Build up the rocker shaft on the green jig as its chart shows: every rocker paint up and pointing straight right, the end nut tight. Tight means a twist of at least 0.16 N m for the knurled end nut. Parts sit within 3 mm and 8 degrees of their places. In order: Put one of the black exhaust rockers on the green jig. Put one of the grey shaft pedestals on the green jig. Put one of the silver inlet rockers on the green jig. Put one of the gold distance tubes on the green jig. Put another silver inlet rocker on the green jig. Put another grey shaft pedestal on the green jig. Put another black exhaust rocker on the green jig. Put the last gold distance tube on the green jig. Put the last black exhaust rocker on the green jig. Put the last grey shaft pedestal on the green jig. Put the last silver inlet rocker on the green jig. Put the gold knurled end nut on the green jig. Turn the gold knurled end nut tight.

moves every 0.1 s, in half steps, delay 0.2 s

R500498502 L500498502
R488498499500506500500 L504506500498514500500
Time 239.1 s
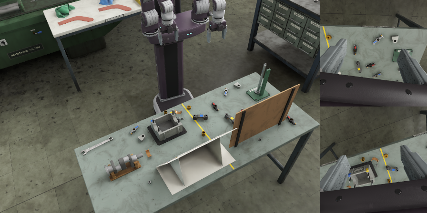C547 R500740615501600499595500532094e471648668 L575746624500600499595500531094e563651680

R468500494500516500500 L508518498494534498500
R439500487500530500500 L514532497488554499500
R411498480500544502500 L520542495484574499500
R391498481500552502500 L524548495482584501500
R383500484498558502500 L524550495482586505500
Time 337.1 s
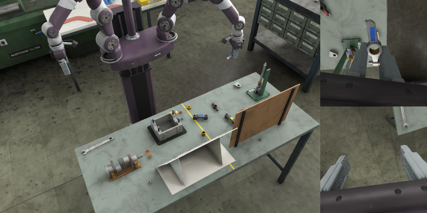C547 R364719535500600500533500406094e409627573 L606764602500600500480500598025e554660611

B526558500
B524555500
B521549500
B518541500
B514531500
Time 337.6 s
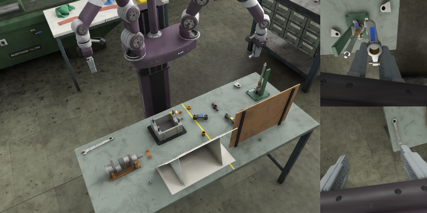C547 R398718537499600500533500406094e442627575 L640765604500600500480500598025e587660613

B509520500
B504509500
hold
hold
hold
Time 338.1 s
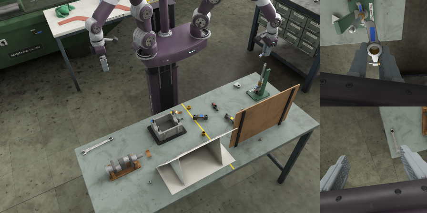C547 R412718538499600500533500406094e457627575 L653765605500600500480500598025e603659614

hold
hold
hold
hold
hold
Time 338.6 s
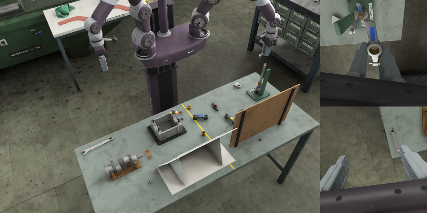C547 R411718538499600500533500406094e457627576 L653764605500600500480500598025e603660614

L503496514
L509496524
L507498518500498500500
hold
hold
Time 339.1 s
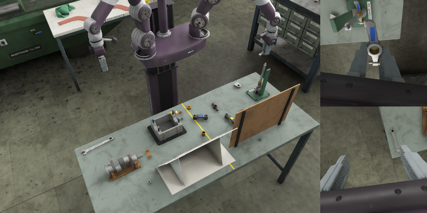C547 R410718538500600500533500406094e457627576 L654764608500600500480500598025e604660615

L498498500
L498498496
L497500478
L498504456500498500500
L497508442500496500500
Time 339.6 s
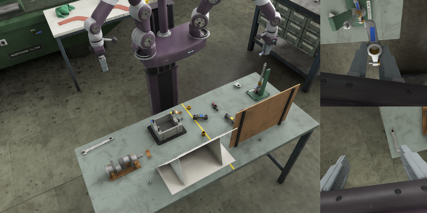C547 R411718538499600500533500406094e457627576 L654764608500600500479500598025e604660616

L497510436500496500500
L495518450
L496526470498498498500
L497530488
L498528498
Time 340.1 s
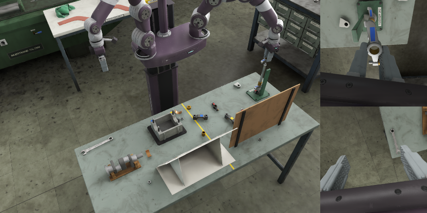C547 R411718538499600500533500406094e457627576 L653768593500600501476499597025e605663608

L498520502
L498514502
L500510500
L498510500
hold
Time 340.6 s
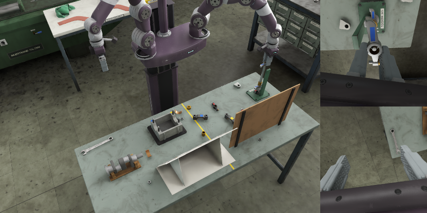C547 R411718538499600500533500406094e457627576 L653775592500600500476500597025e607668606

hold
hold
L500508502503500490508
L500518502507500480500
L500512502507500472500
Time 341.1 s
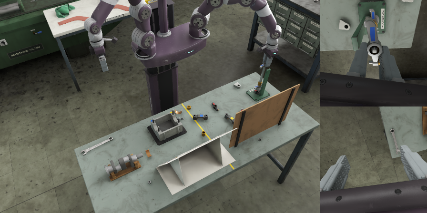C547 R411718538499600500533500406094e457627576 L653776592501600500476500597025e608669606

L502502502506500470500
L502496502505500476500
L500496500503500482500
L500496500503500484500
L500498500505500484500
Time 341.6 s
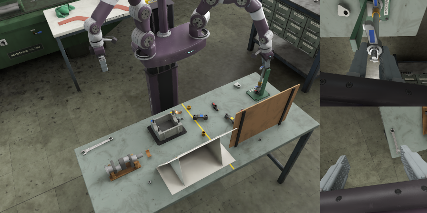C547 R410718538499600500533500406094e457627576 L654779592524597506476500597025e602668604

L500498500507500478500
L498498500509500472500
Re498500500 L498496502508500468500e436538509
L498496500506500468500
L498496500505500474500e462528504
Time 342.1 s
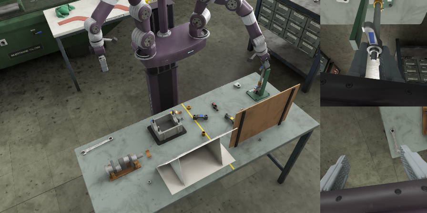C547 R411718538499600500533500406094e458627576 L654779592542590511476499597025e591673604

L500498502505500480500
L500500502505500484500
L500502500503500486504
L500516500502500492500
L500538500e521522485
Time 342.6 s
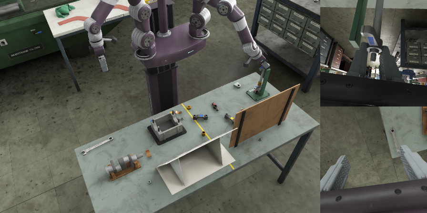C547 R410718538499600500533500406094e458627576 L654778592563576516476500597025e581680605

L500562500e535534480
Re502502502 L500578500e537550478
Re502498500 L498584502e533562480
Re498496498 L498580500e527566485
L498566500
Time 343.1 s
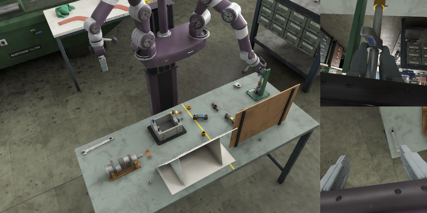C547 R410718538500600500533500406094e458627576 L654791592565574517475500597025e588688600

L498546500
L498528502
L498518502
L498514500
L498512500
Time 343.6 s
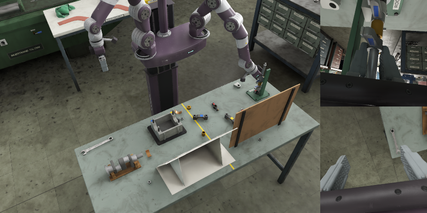C547 R411718538500600500533500406094e457627576 L654807592565574516476500597025e592701597

hold
L498506502
hold
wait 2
L498504502500500502510
L498504502500500502507
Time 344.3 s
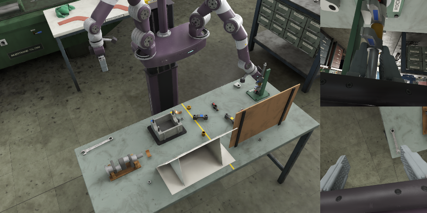C547 R410719538500600500533500406094e457627576 L654808592566574516476500597025e592703597

L500498500
Re500500500 L488482497e498478494
Re500500500 L474468493e493460488
Re500500500 L466460492e485454489
Re500500502 L463456490500500502500e484450491
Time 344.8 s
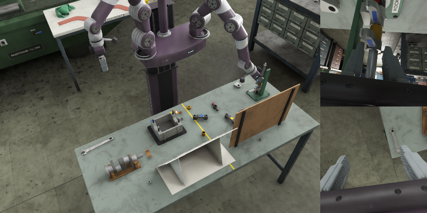C547 R411718538499600500533500406094e457627576 L653808592565574516476500597035e592702597

Re502500500 L463442484499500510500e486430491
L467428474495500522500
L466410462492500536500
L466400456490498545500
Re500502500 L468404456490500543500e521378487
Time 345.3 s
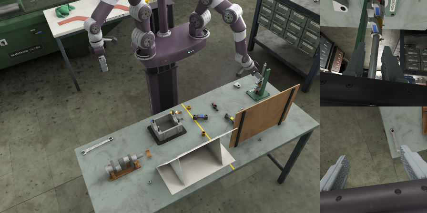C547 R410718538499600500533500406094e457627576 L644793587559579514476501597032e588684595

Re500504500 L474414461492500538500e522398491
Re502504500 L474424467494502538500e520414495
L469436476494510540500
L463456484492518538529
L464490500494528534500
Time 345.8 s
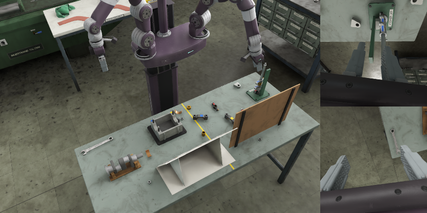C547 R410719538500600500533500406094e458627576 L636771578531595508476500597032e592654593

L467524522495536526500
L472562543499544516500
L477588557501548510500
L479602563500550504500
L479606567500550500500
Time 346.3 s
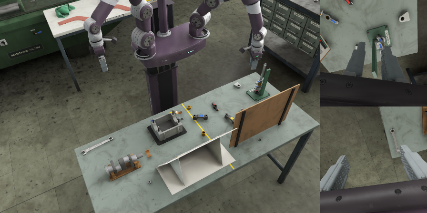C547 R410718538500600500533500406094e458627576 L626770579502600500505500600033e597652596

L479606567500548500500
L479606567498548500500
L479606567498550498500e556596535
Re498502500 L483604563498550498500e544600542
L485600563500548498500
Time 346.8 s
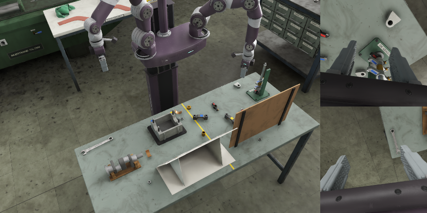C547 R411718538500600500533500406094e458627576 L621799597499600500549500587061e613674600

L483592557500542498500
L486570543500532498500
L489546529502522498500
L495520514502510498500
hold
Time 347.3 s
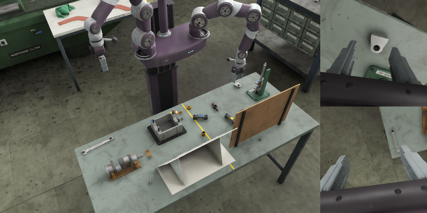C547 R411718538500600500533500406094e458628576 L617825612499600499580501561061e622699612

hold
hold
L504516504500502500500
L510532507
L508534506500502500500
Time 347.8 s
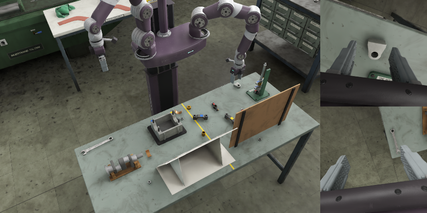C547 R411718538499600500533500406094e458628576 L617828614500600500582500557061e622701614

L504530502
L500524500
L498520500
L498518500
L500516500
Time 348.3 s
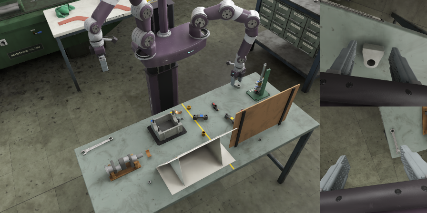C547 R411718538499600500533500406094e458628576 L619836615500600500583500556061e622710615

L500510500
hold
hold
hold
L498498500500500500460
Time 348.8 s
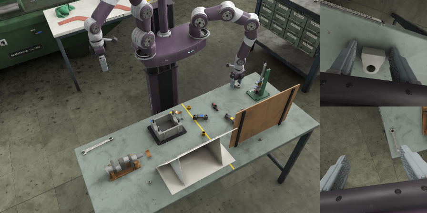C547 R411718538499600500533500406094e458628576 L619840615500600500583500556061e622713615

L498498500500500500460
L500498500500500500460
L500498500500500500490
L500492500500488500490
L498478500500468500490
L500462500500444500500
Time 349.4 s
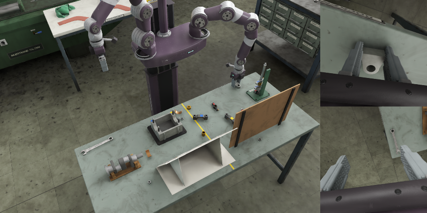C547 R411718538499600500533500406094e458628576 L619840615500600500583500556039e622713615

L502448498500424500500
L504440494500414500500
L505438490500412500500
L509434484500412500500
L513430477500412500500
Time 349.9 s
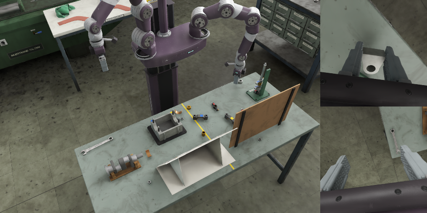C547 R411718538499600500533500406094e458628576 L619829614501600500541500591039e622703614

L519424471500412502500
L522420465500412502500
L526416461500412500500
L528414457500410500500
L532414454500410500500
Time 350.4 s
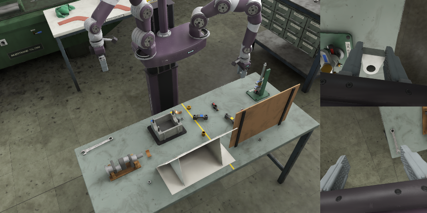C547 R411718538499600500533500406094e458628576 L623809608500600500460500592039e618683609

L532414454500412500500
L532414454500412500500
L530412454500412500500
L530414454500412500500
L530416454500414500500
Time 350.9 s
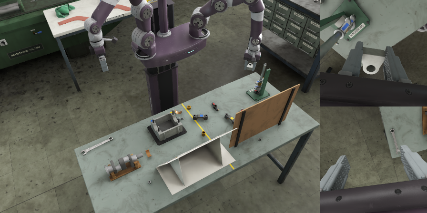C547 R411718538499600500533500406094e458628576 L631786596501600500405501531039e610663603

L526426461500426500500
L519444471500444500500
L511466483500466500500
L506484494500486500500
hold
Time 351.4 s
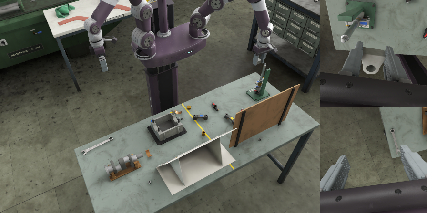C547 R411718538499600500533500406094e458628576 L638766585500600500408500461039e601652601

hold
hold
hold
L522504503
L546508504
L560510505
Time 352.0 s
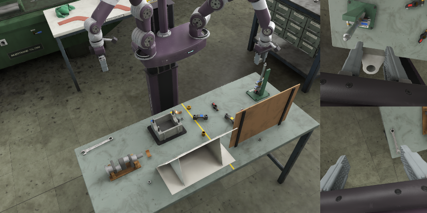C547 R411718538499600500533500406094e458628576 L639765584500600500411500455039e601652601

L564512505
L552520503498500498500
L532528502
L512528501498498496500
L500526500
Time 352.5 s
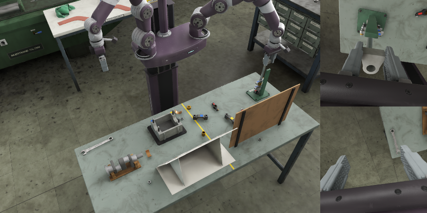C547 R411718538499600500533500406094e458628576 L654769585500600499411500455039e609660602

L498520500496500498500
L498514502
L498510502494500498500
L498508500494500496500
L498504500496500496500
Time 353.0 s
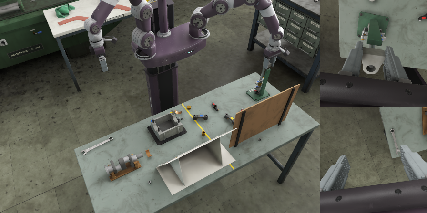C547 R411718538499600500533500406094e458628576 L655775586501600497411500455039e612665602

hold
hold
hold
L498508500500500500504
L498518500498500500508
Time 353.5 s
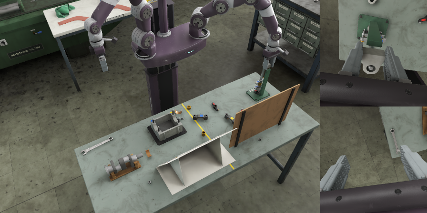C547 R411718538499600500533500406094e458628576 L655777586503600494411500455039e612665603

L498524498496500498500
L498524498492500496500
L498514498488500495500
L498504498486500493500
L498500498484500493500
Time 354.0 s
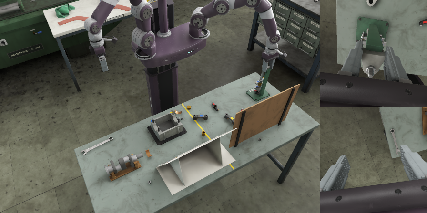C547 R411718538499600500533500406094e458628576 L655782585504600491411500455040e614668603

L498500500484500493500
L498500500486500493500
L498500500486500493500
L496498500486500493500
L496498500486500493500
